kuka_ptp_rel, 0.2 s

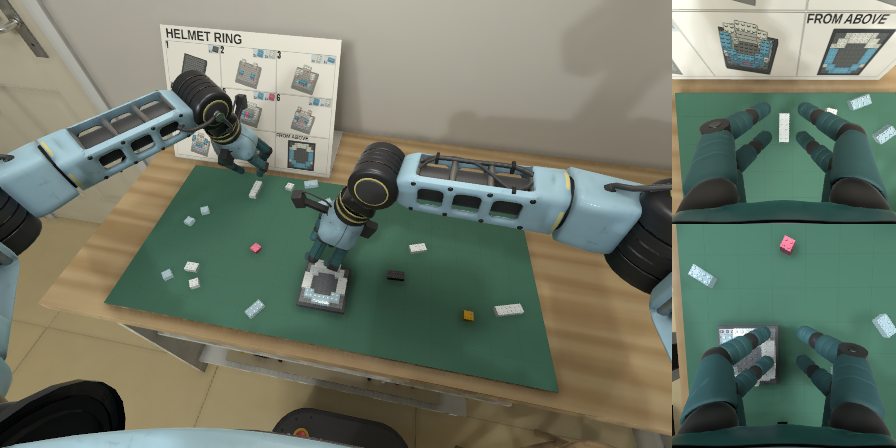R joints 83 16 -96 95 86 -61 79, 421 93 865, 0 38 -93, 100 -1 0, 26, tips 19 -21 131, 19 21 131, -19 22 131, -19 -20 129. L joints 69 53 -73 88 -115 71 -55, 602 290 883, 38 -1 -93, -2 -100 0, 27, tips 19 22 131, 19 -21 131, -19 -22 131, -19 22 131. Torso joints 664. Base. Head 10 53. Camera 125 14 1355, 59 10 -80, 17 -98 0

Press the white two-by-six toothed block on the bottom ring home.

R: PTP_REL {A1 -0.50, A2 -0.35, A3 -0.12, A4 -0.64, A5 -0.18, A6 0.20, A7 -0.27}
L: PTP_REL {A1 0.04, A2 -0.44, A3 -0.04, A4 -0.79, A5 0.09, A6 -0.06, A7 -0.36}
